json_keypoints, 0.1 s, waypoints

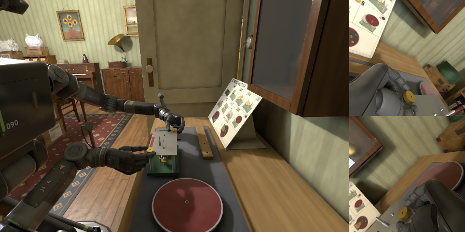R 454 46 110, 72 67 -19, 68 -73 0, 18, tips 15 24 124, 15 70 125, 6 44 74, -10 40 66, -21 39 60. L 541 222 109, -12 -97 -20, -99 12 0, 18, tips 15 -24 125, 15 -70 125, 6 -43 74, -10 -40 66, -21 -39 60. Base. Camera 564 -472 431, -3 94 -35, 100 2 -3
{"right": {"points": [367.7, -35.1, 132.9, 440.5, 59.5, 110.1, 466.7, 31.6, 110.0], "thumb": [14.9, 23.8, 124.4], "index": [15.1, 70.3, 125.1], "middle": [6.3, 43.9, 74.0], "ring": [-9.9, 40.3, 66.0], "little": [-21.1, 39.4, 59.6]}, "left": {"points": [556.0, 339.2, 132.4, 522.7, 224.8, 108.9, 560.1, 220.1, 108.8], "thumb": [15.1, -23.7, 124.6], "index": [15.1, -69.8, 125.3], "middle": [6.4, -43.0, 73.5], "ring": [-9.7, -40.3, 65.7], "little": [-21.5, -38.8, 59.6]}, "base": [0.0, 0.0, 0.000]}

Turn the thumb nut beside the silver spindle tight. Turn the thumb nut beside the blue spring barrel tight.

{"right": {"points": [368.3, -35.0, 132.7, 440.8, 59.9, 109.9, 467.6, 31.3, 109.7], "thumb": [14.9, 22.7, 123.7], "index": [15.0, 70.5, 125.5], "middle": [6.0, 44.4, 72.7], "ring": [-10.0, 40.4, 65.6], "little": [-21.3, 39.4, 59.4]}, "left": {"points": [529.9, 339.9, 133.1, 524.0, 221.1, 109.7, 557.8, 224.3, 109.6], "thumb": [15.1, -28.7, 124.6], "index": [15.1, -66.8, 125.3], "middle": [6.2, -43.2, 73.7], "ring": [-9.8, -40.3, 66.0], "little": [-21.4, -38.9, 59.9]}, "base": [0.0, 0.4, 0.000]}
